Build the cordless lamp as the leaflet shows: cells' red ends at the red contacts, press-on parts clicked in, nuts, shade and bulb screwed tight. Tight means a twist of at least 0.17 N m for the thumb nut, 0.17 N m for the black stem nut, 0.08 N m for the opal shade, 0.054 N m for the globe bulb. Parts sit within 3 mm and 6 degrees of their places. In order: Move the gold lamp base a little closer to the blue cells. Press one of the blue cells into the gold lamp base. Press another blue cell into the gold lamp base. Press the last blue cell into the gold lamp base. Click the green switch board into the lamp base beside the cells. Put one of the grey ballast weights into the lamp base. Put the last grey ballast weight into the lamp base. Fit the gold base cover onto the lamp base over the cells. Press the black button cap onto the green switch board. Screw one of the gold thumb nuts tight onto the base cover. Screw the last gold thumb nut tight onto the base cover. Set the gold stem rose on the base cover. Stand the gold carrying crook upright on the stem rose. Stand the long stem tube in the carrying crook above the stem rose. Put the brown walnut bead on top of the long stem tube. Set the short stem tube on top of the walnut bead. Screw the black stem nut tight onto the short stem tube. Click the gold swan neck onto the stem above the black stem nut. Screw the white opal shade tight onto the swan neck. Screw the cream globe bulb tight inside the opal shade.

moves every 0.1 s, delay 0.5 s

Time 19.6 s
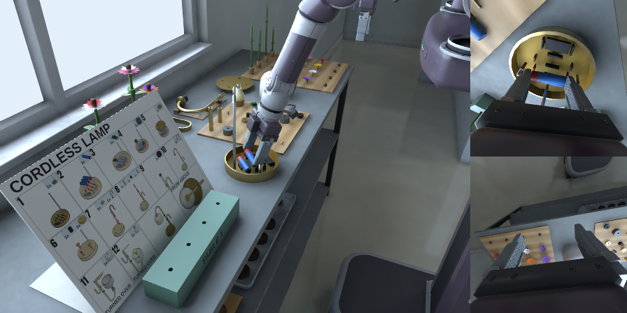C533 R615592592500600500458500409094e630475561 L511644475470595502535513407064e557528458

L500504500497500499510
L500502499499500500507
hold
hold
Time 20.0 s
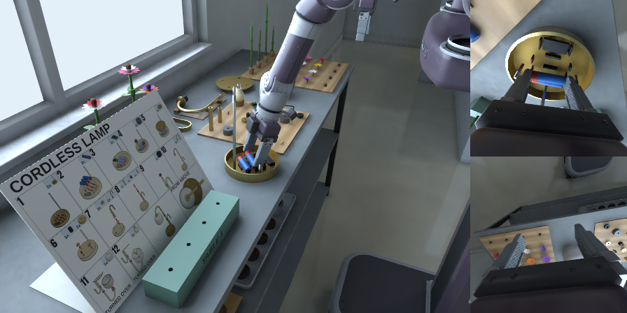C533 R615592592500600500458500409094e630475561 L511646475474596494535503407064e555529461

hold
hold
L500496499
L500492498
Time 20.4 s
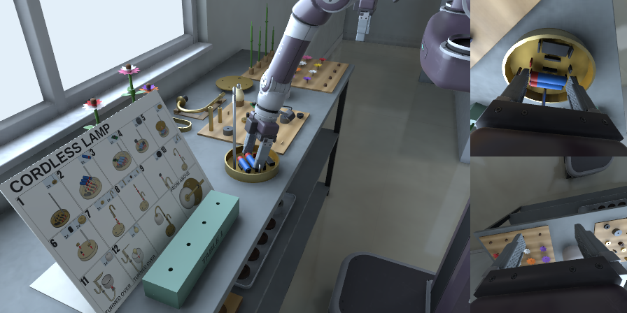C533 R615592592500600500458500409094e630475561 L511647475475596491535500406071e555531463

L500492498
Re499500499 L501494498e497494502
hold
L500498499
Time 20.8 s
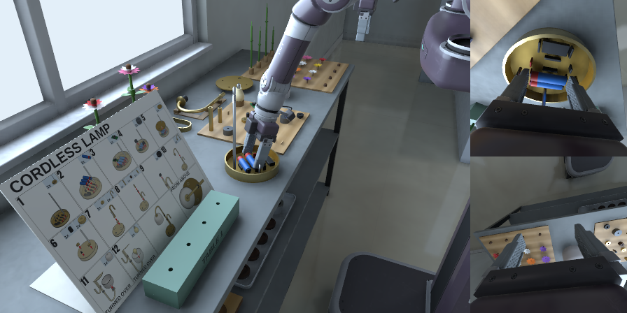C533 R615592592500600500458500409094e630475561 L511647475475596491535500406071e555530463

hold
hold
L501500499500499501465
hold
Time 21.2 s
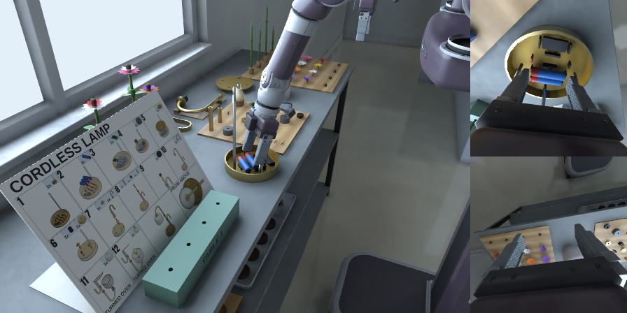C533 R615592592500600500458500409094e630475560 L511644475475596491535500406071e554528463

L501499499500500500500
hold
L500500499
L500503499
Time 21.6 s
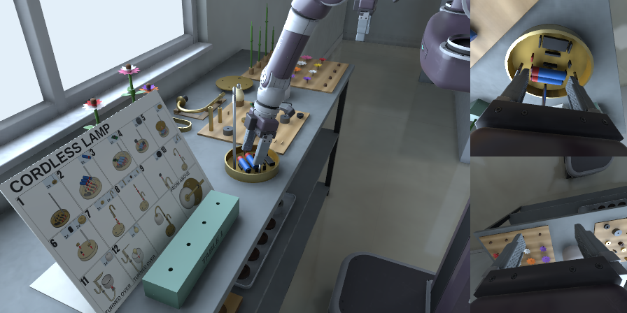C533 R615592592500600500458500409094e630475560 L511644475475596491535500406071e554527463

L501507499501500500500
L501509499
L501509499
L501510499
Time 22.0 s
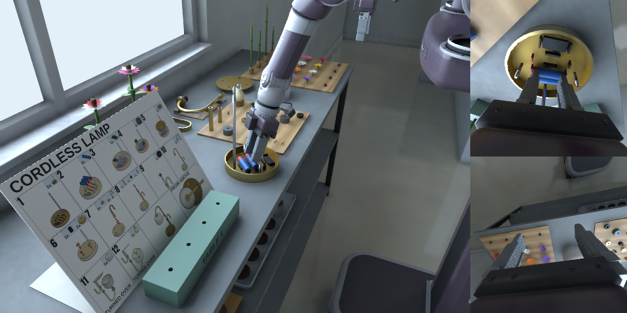C533 R615592592500600500458500409094e630475560 L511644475475596490536500407036e554528463

L501511499
hold
hold
hold
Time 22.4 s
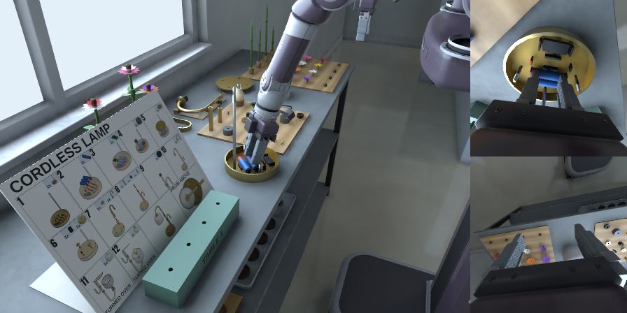C533 R615592592500600500458500409094e630475560 L511647475474596491536501407036e554531463

L501500498
L501487499
L501467505500504500500
L502453513500509500500
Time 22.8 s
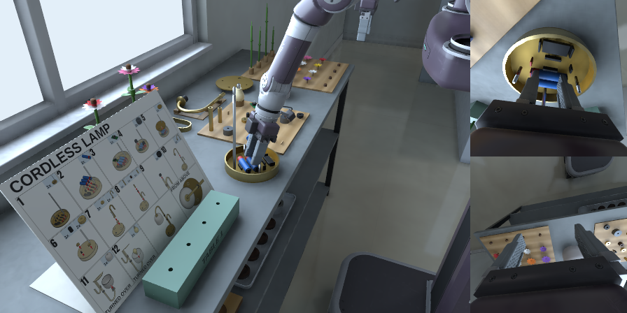C533 R615592592500600500458500409094e630475561 L511647475474596491536501407036e554531463

L504452522500514500500
L504457530500518500500
L503463531500518500500
L501468527500516499500
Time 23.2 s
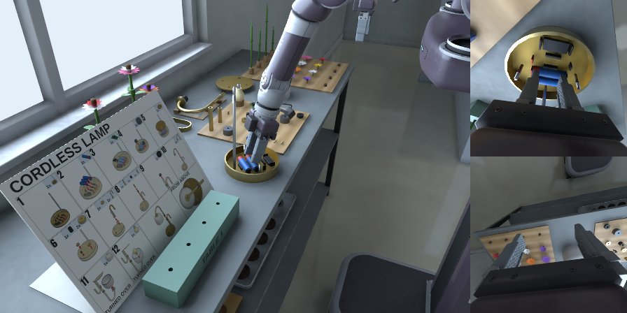C533 R614593593500600500458500409094e630475560 L511644476474596491535501406036e554529463

L501476520500512499500
L502485512500508500500
L502492505500504500500
hold
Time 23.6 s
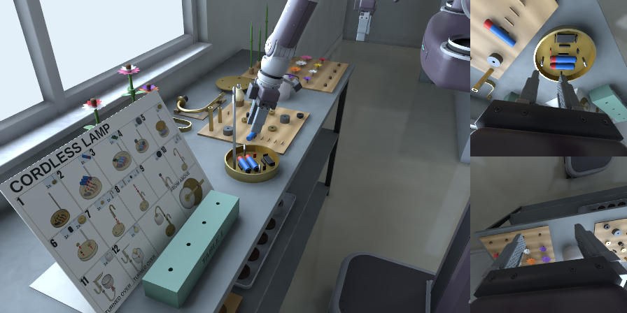C533 R615592592500600500458500409094e630475560 L512624487472596497513501401036e557511466

hold
L500500499
L500500499
R501504499e500506500 L500504499e499505500
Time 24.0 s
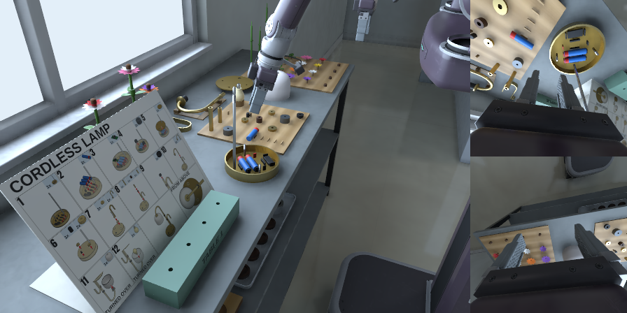C533 R615592592500600500458500409094e630475560 L513615495472596501497501400036e559503469

R501512498e500514500 L501512498e499513500
R500519498e498519502 L501520498e499520501
R500520499e498519503 L500520499e498520501
R500517499e499517502 L500517499e499518501
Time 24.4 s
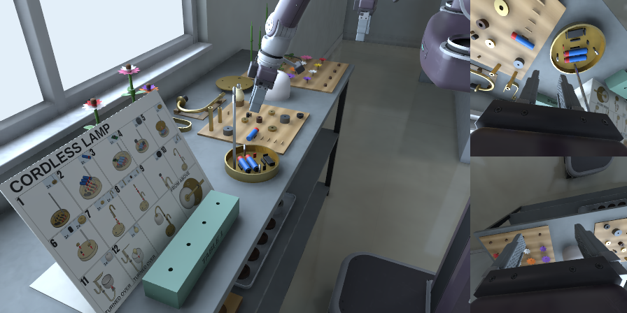C533 R615592592500600500458500409094e630475560 L513615495473596501497501400036e559502469

R501515499e499516501 L501515499e500516500
R501513498e500515500 L501514499e500515500
R501513498e500515499 L501513498e500515500
R500512499e500514499 L501512498e501514499
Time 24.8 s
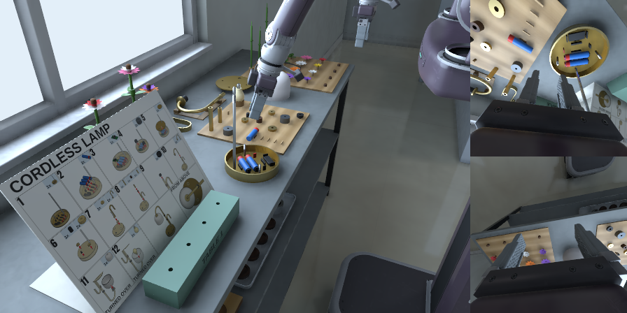C533 R615599592500600500458500409094e630480561 L513622495473596501497501400036e559507470

R500507499e501511497 L500507499e501510499
Re501505497 L500502499e501505500
Le500501500
hold
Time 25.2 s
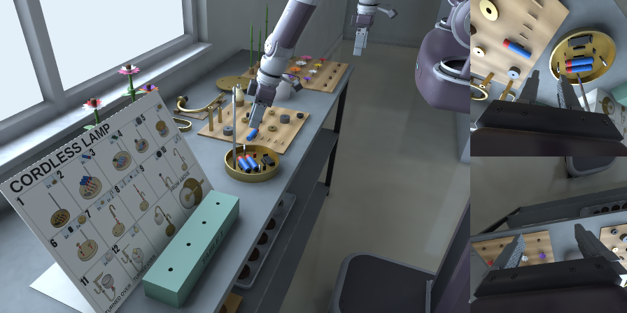C533 R615606592500600500458500409094e630487561 L513629495473596501497501400036e559515470

hold
L501502509500506500540
L502503519500512500540
L503505530500518500538
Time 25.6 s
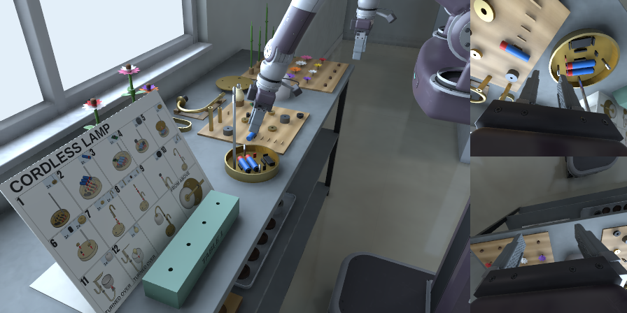C533 R615609592500600500458500409094e630491560 L513632495473596501497501400036e559519469

L503507538500522500500
L503511534500520500500
L503513526501515500500
L502513514501509501500
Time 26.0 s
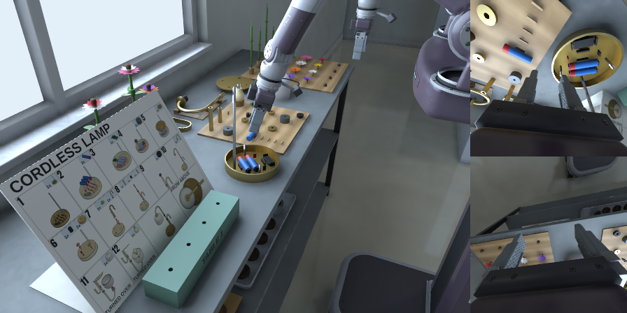C533 R615609592500600500458500409094e630491560 L513632499473596504488500401072e559520471

L501511503
L501506499
hold
hold
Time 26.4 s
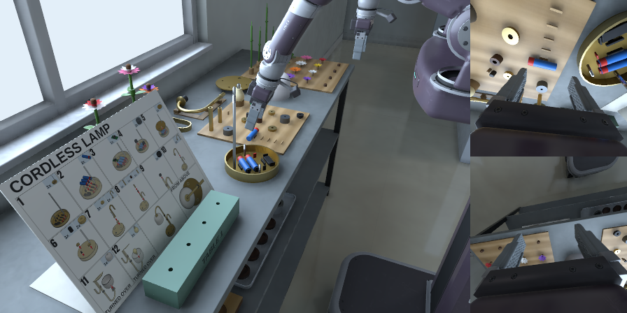C533 R615609592500600500458500409094e630491560 L514637512475596510463499407079e560525477

hold
L499507498500499499500
L499514498
L500515498
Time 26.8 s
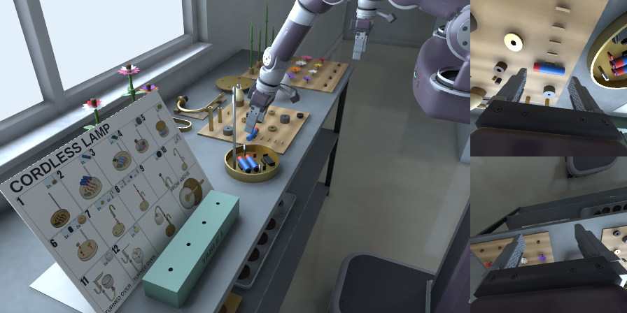C533 R615609592500600500458500409094e630491560 L514641515475596511458500409079e560530479

L500512499
L501506499
hold
hold
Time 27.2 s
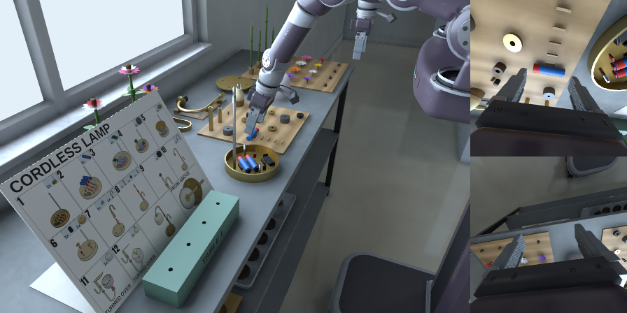C533 R615609592500600500458500409094e630491560 L514643515475596511459500409079e559531479

L500499499501500500480
hold
L500499498500500500500
hold
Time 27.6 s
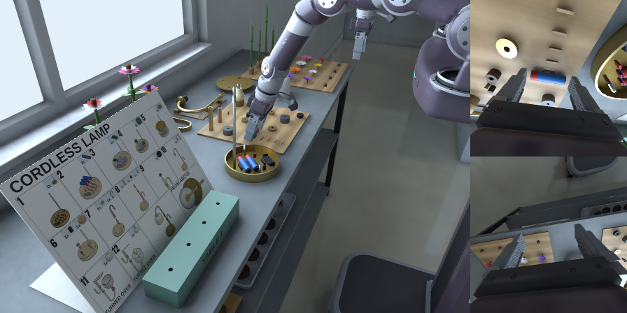C533 R615609592500600500458500409094e630491560 L514647515475596511459500409079e559536479

hold
L501500499
hold
hold
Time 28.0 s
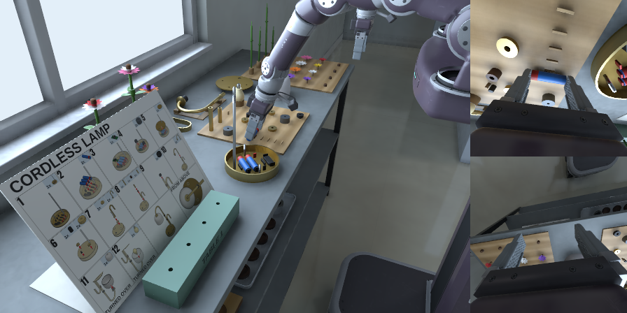C533 R615609592500600500458500409094e630491560 L514647515475596512459501409064e559536479

L501490499
L501481495500498500500
L502479480500489500500
L503483464500479500500
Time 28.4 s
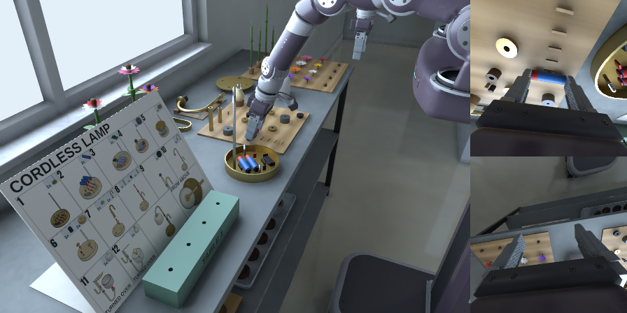C533 R615609592500600500458500409094e630491560 L514647515475596512459500409064e559536479

L504489455500473500500
L504494451499471500500
L504496450499470500500
L505497451499471500500
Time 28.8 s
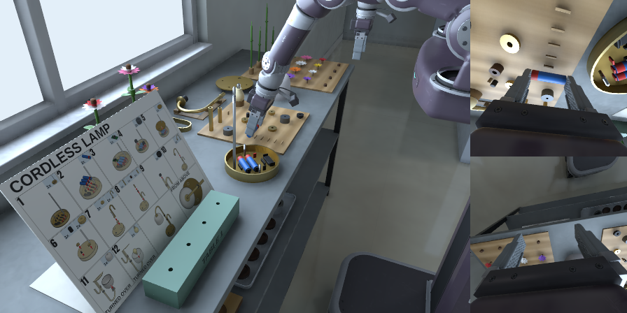C533 R615609592500600500458500409094e630491560 L514641511474596510465501406064e559530477

L505500458499475500500
L503505467499481500500
L502509481500489500500
L501511493
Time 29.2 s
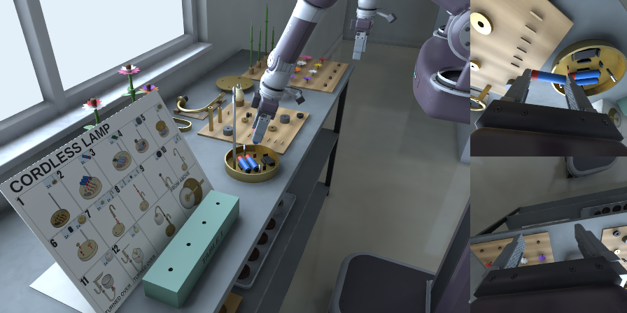C533 R615609592500600500458500409094e630491560 L516638491473596499507501400064e560523469

hold
L501501499
L501499499
hold
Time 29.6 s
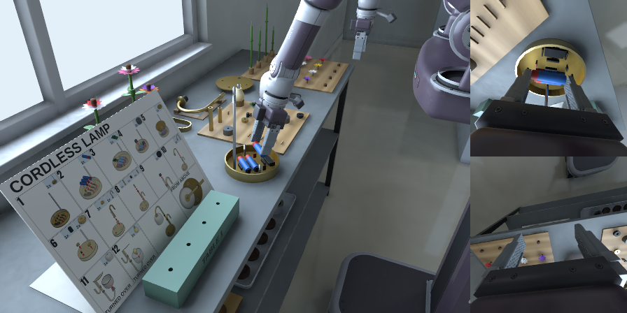C533 R615609592500600500458500409094e630491560 L517640477475596491535501406064e560524463

L500499499500499500500
L499500500499498499500
L499502500500497499500
L500504499506498501500
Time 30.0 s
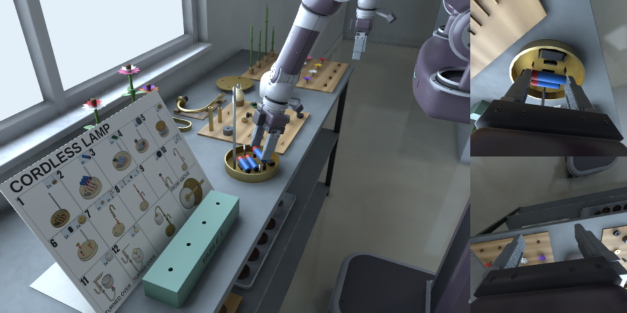C533 R615609592500600500458500409094e630491560 L517642477475596491535500406064e559526463

L500504499511499504500
L501504499508500503500
L502504498
hold
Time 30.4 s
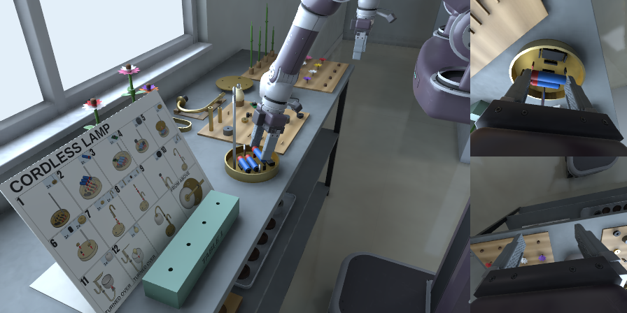C533 R615609592500600500458500409094e630491560 L517643477476597490538500408064e559526464

L501501498499500500500
Re500500499 L500501498494500498500e492500511
L501503499490500496500
L501504500492500497500
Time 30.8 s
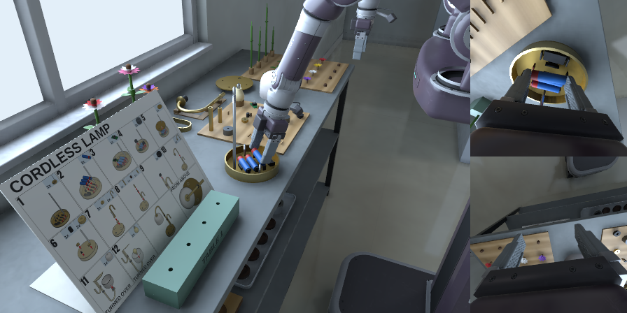C533 R615609592500600500458500409094e630491560 L517645477473596499538510408064e560528460

L501505500497500499510
L500503499500500500507
hold
hold
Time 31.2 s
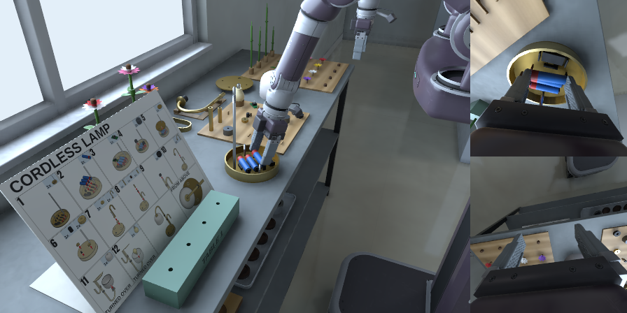C533 R615609592500600500458500409094e630491560 L517646477476597491539502408064e557528464

hold
hold
hold
L499496499
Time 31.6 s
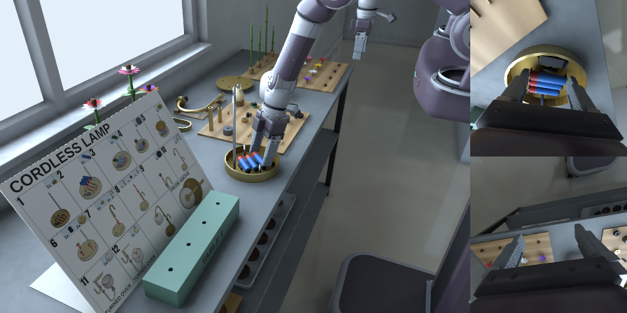C533 R615609592500600500458500409094e630491560 L517647477477597489538498408071e557530465

L500493499
L501492499500500500500
L502493498
hold
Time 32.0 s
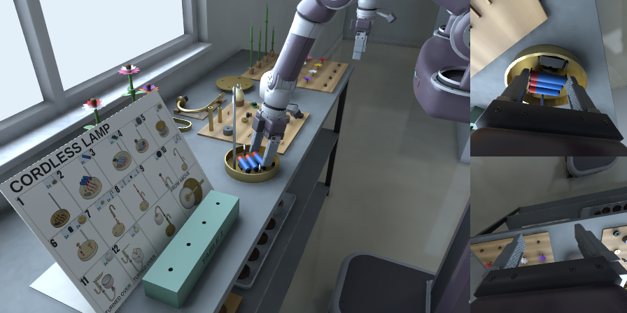C533 R615609592500600500458500409094e630492560 L517647477477597489538499408071e557530465

hold
L500500499500500500465
hold
L500499499
